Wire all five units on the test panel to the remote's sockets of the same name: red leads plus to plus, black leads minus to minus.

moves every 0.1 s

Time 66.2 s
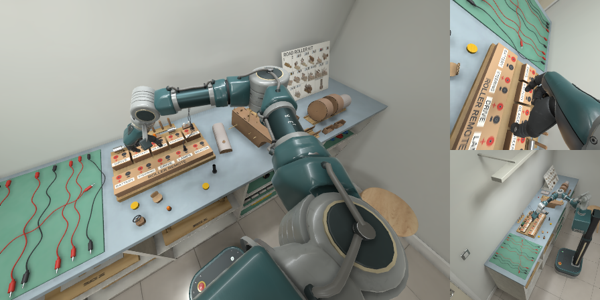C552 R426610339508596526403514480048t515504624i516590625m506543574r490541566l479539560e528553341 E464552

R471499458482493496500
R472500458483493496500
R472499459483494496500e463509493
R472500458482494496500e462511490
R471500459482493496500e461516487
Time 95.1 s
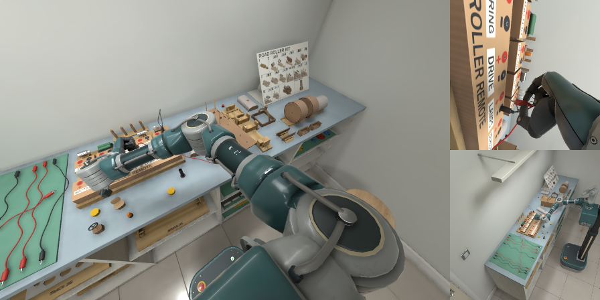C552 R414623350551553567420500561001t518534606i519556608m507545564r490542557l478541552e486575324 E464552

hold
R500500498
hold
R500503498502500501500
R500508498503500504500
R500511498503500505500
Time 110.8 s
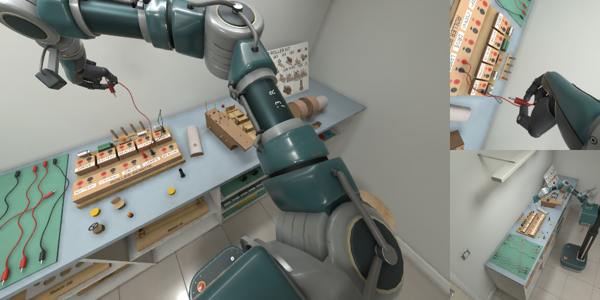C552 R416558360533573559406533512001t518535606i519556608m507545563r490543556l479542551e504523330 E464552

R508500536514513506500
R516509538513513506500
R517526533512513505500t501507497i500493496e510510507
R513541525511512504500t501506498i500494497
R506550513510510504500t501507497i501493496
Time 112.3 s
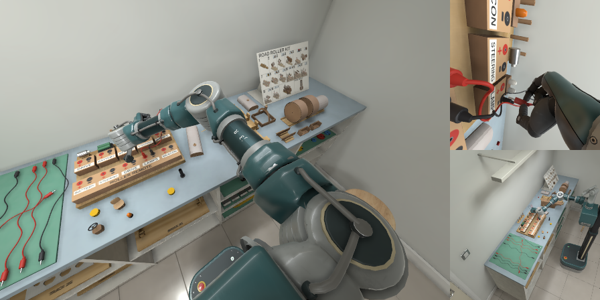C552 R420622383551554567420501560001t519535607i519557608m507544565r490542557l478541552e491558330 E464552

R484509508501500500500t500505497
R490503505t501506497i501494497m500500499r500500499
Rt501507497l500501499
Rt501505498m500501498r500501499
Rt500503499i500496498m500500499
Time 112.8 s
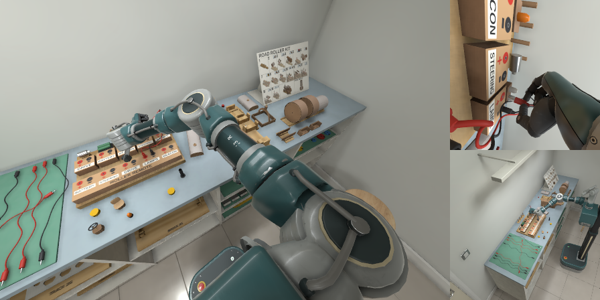C552 R417623385551553567420501560001t519535606i519556608m507545563r490543556l478542551e487562327 E464552

R500500499m500500501l501500501
R501504500500500501500r500499501l501499501
R503508501499500502500
R503508501
R501505500
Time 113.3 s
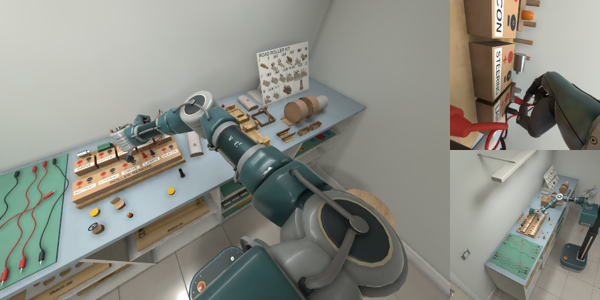C552 R418627386550555567420500560001t519535607i519556608m507545564r490542557l479541552e487563328 E464552

R499503498
R498502496
R498501495
R499500496
hold
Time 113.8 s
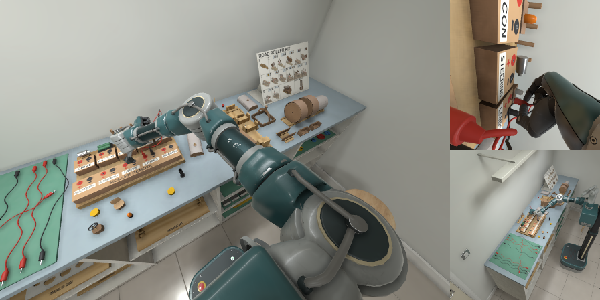C552 R417627385550555567420500560001t519535607i519556608m507545564r490542557l479541552e487564327 E464552

R500500498
hold
hold
R500501498t501505498i501495497m500500501r500500501l500500501
R500502498t501509496i502492495
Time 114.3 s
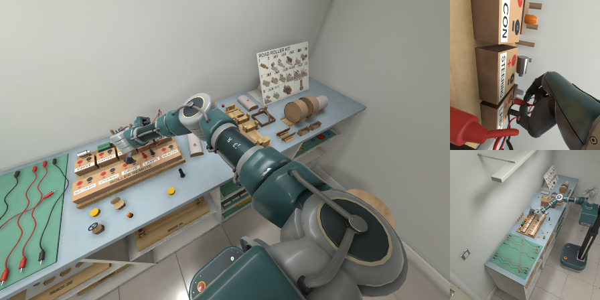C552 R417628385550555567420500560001t519535607i519556608m507545565r490542558l478541553e487564327 E464552

R500502498t501513494i502489493r499500500
R500503499t502515492i503486491m500500499r499501498l500501499
R501504498t502517490i503484489m500500498
R501504498t503520488i504482487
R502505498t503522486i505480485l500500499
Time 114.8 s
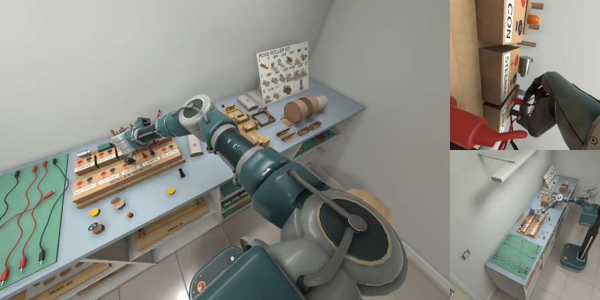C552 R417629385550555567420500560000t519536607i519557608m507545563r489543557l478542552e486565327 E464552

R502504498t503523484i505478483r500500499
R502505498
R502506497
R502506496
R501507496
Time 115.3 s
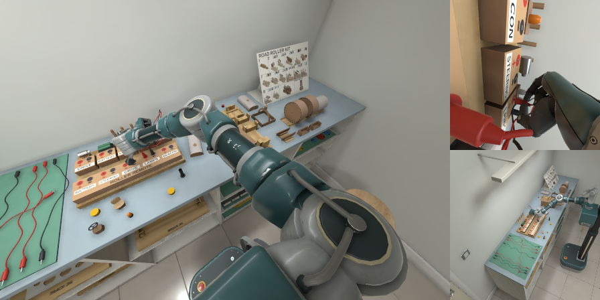C552 R417629385550555567420499560000t519536606i518557608m507545563r490543556l478542551e487566327 E464552

R500508496
R500509497
R501510498
R501510498
R502507498
R503508498
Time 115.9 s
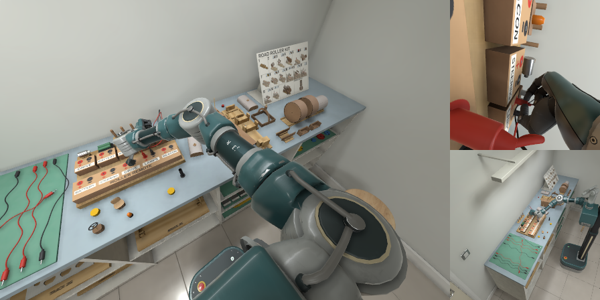C552 R417631385550554567420499560000t518536606i518557608m507545563r490543556l478542551e486567327 E464552

hold
R502508497
R501504498
R500500498
R500499498
hold
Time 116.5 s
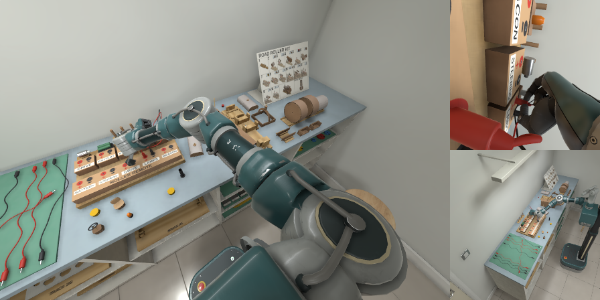C552 R417631385550555567420500560000t518536606i518557608m507545563r490543556l478542551e486566326 E464552

hold
R500500498t502512493i503487492
Rt500499500i500499500
Ri500501500
R500498498t500498500i500502500
R499491497t500498500i500502500e499494500
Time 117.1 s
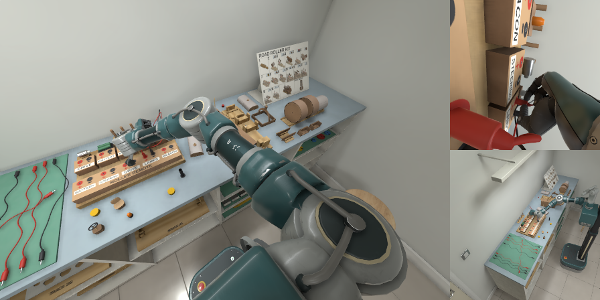C552 R417630384550555567420500560002t518534606i518559609m507545563r490543556l478542551e486566326 E464552

R498482496t500497500i500503500e499487501
R496474493t500492500i499508499m500499504r500500503l501498502
R494469490499499500500t499488501i498513499m500500506r500499504l500499503
R494465485494496500500t497485501i498516499m500500506r501497505l501498506
R495464481488494500500t497485508i498516507m500500506r500498505l500500504
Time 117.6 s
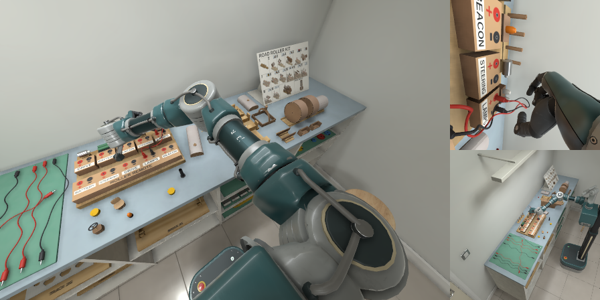C552 R414615379548559565418503557026t516519608i516575608m507544570r490540561l478540556e489557329 E464552

R496471477485492501500t498485514i498516516m500499505r500500504
R495482472483491501500t501488514i499511515r500501503l500500502e513483507
R494490468483491500500t500493508i500505507r500500502
R493493466483491500500t500498503r500500502
R494497465483490501500t500499501r500499501l501500501
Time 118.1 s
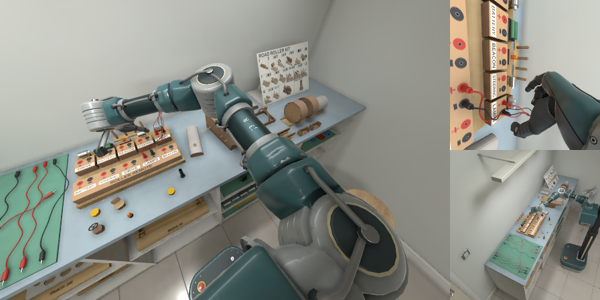C552 R411609363537578551409517539046t515505624i515590624m507543574r490541565l478540558e495549333 E464552

R494498465483491501500
R494498465483491501500
R493499465483491501500l500499501
R493499465483491501500
R493499464483491501500
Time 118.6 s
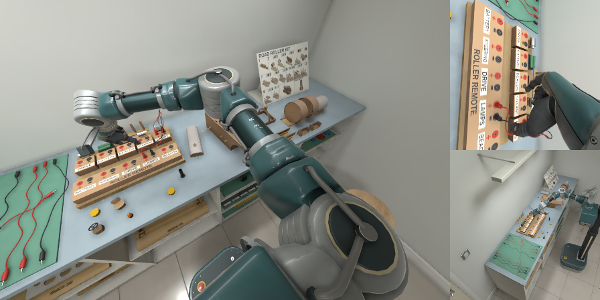C552 R407609344528591530404524516047t515504624i515589624m507543574r490540566l478539560e498551334 E464552

R493499464483491501500
R493499465483491500500e497507499
R493499465483490500500e495506498
R493499465483490501500
R493499465483491501500
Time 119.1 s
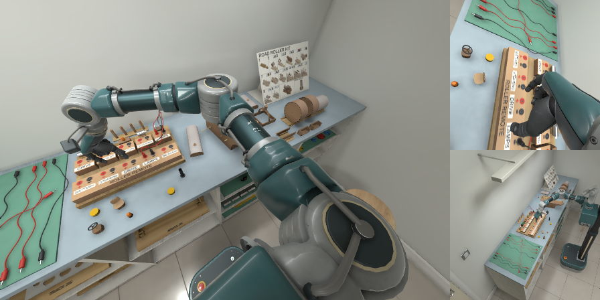C552 R403608324523597505403524490047t515504624i515589624m507543574r490540566l478539560e497554333 E464552

R493500466483491501500
R493502466484491501500
R493503467484491501500
R493505468483491500500
R493508471483491500500
